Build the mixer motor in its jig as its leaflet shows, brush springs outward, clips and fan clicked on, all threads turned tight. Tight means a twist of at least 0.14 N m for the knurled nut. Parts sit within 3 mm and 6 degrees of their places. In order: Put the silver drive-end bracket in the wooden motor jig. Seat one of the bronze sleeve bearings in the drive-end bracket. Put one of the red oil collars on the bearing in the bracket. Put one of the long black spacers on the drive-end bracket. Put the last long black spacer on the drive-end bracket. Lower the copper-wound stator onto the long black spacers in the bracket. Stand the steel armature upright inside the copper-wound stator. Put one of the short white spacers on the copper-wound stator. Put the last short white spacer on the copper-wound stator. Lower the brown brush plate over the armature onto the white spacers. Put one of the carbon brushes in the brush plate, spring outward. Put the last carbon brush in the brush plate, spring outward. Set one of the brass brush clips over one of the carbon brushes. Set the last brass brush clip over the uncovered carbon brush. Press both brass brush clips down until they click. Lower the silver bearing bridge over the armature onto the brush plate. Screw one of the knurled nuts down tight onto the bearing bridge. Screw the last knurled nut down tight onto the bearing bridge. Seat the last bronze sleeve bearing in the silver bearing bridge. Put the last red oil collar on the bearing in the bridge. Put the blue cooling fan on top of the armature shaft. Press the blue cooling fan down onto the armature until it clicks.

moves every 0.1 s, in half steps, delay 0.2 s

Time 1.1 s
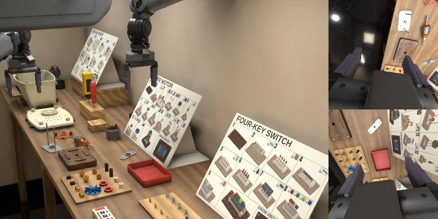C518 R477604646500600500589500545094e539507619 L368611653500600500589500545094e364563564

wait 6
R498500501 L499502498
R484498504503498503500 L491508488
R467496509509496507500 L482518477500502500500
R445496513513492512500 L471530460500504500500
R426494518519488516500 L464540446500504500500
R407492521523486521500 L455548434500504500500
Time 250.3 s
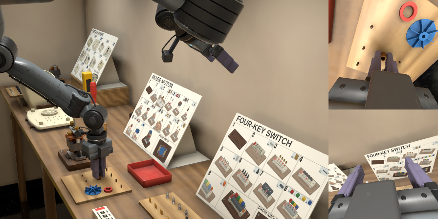C518 R538560546566565536541509409094e516516444 L441673603500600500425500434014e372562591

L489450514500488500500e461504484
L483440527500476500500
L472432547500460500500
L463430562500448500500
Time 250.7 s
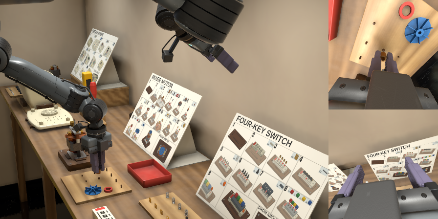C518 R538560546566565537541509409094e516516444 L440664605500600500429500429014e364562588

L459430568500442500500
L459428566500440500500
L459428568500440502500
L457430570500440502500
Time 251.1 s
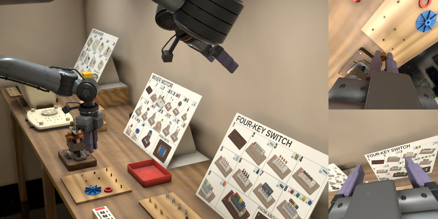C518 R538560546566565537541509409094e516516444 L431646621501600500467501405014e357563578

L454440574500438500500
L452452574500434500500
L457470570500438502500
L463486560500446502500
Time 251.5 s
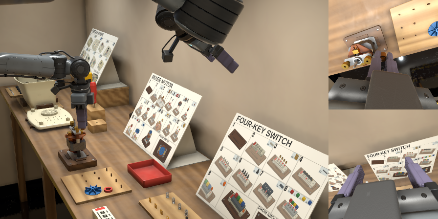C518 R538560546566565537541509409094e516516444 L422634635501600500508500400014e362563570

L474500545500462500500
L485512525502478500500
L494510510502490500500
L498504504
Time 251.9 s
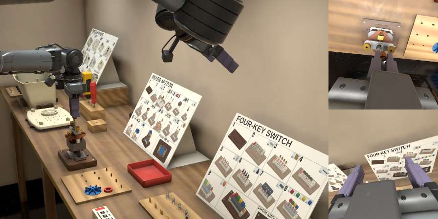C518 R538560546566565537541509409094e516516444 L414632646500600500543500410014e365563572

hold
hold
hold
L500506500
